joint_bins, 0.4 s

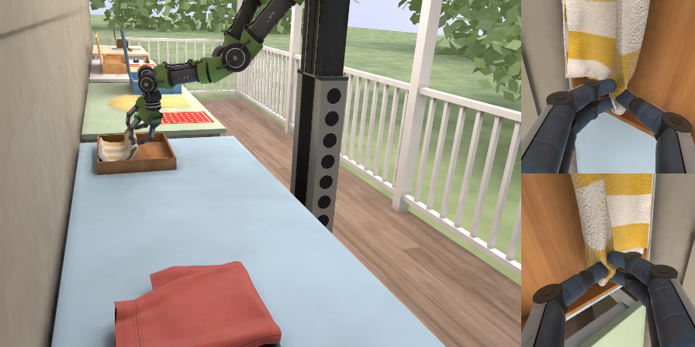R joints 1 19 65 0 -89 1, 649 -237 102, 57 -2 -82, 82 -3 58, 0, tips 0 -9 143, 12 8 146, -12 7 145. L joints -24 31 47 2 -82 22, 658 -10 104, 58 -2 -82, -81 3 -58, 0, tips 0 17 143, 12 1 144, -12 1 144. Torso joints 797. Base. Camera 762 1746 598, -32 -89 -34, -95 32 4

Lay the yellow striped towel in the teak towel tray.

128 126 124 127 123 128 0 128 128 128 128 128 128 128 128 128 127 128 120 134 124 128 0 128 128 128 128 128 128 128 128 128 128 128 128 128
